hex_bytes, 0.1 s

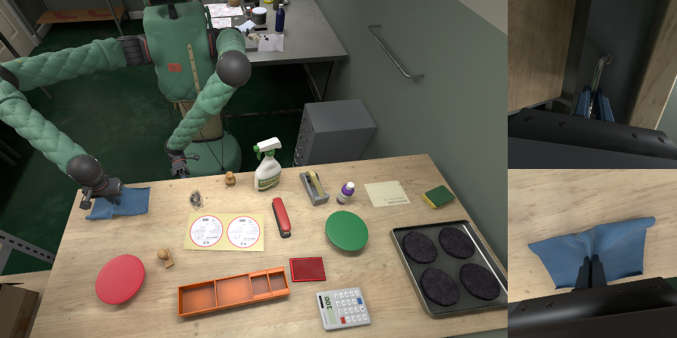R -520 835 442, 0 100 0, -99 0 -13, 4. L -300 973 577, 35 41 -85, 5 -91 -42, 11. Base. Camera 1771, 0 82 58, 100 0 0

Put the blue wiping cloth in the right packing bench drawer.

7F87FD717800800800F1683E79370C800800800FFF800800800
